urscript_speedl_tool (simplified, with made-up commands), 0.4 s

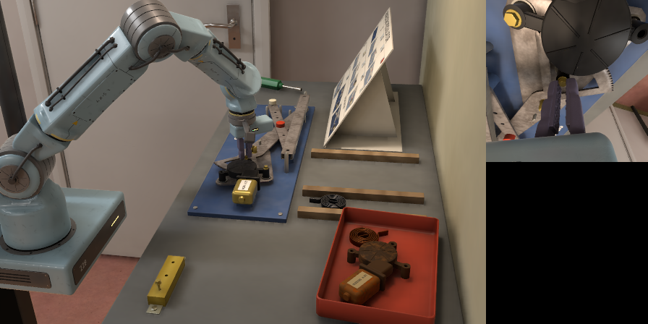R -25 673 1365, 0 100 0, -91 0 -40, 8. Base. Camera 727, -2 46 89, 100 4 0

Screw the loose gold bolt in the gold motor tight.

speedl(in_tool([-0.002, -0.013, 0.000, 0.00, 0.00, 2.11]), a=5)
rq_move(254)
set_base([0.000, 0.000, 0.000])
